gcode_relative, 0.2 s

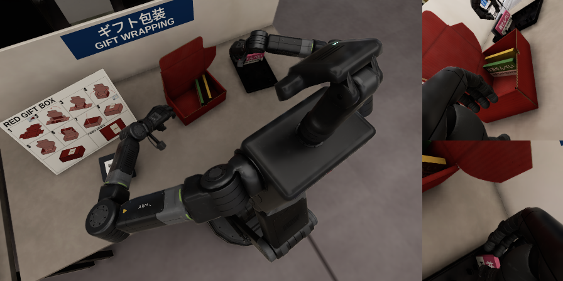R 513 -258 914, 0 -28 -96, 95 29 -8, 18, tips 15 30 125, 21 63 126, 4 63 125, -13 64 122, -27 66 109. L 427 192 905, 18 -24 -95, -33 90 -29, 45, tips 15 -17 124, 21 -77 125, 4 -77 125, -13 -78 122, -27 -79 109. Base. Camera -60 317 1818, 31 -23 -92, -57 -82 1

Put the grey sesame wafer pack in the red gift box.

T1 G91 G1 X21.7 Y-46.2 Z-0.1 A-0.1 B0.4 C-12.4 S18.3
T2 G91 G1 X-0.2 Y-0.3 Z0.2 A0.0 B0.0 C0.0 S45.7
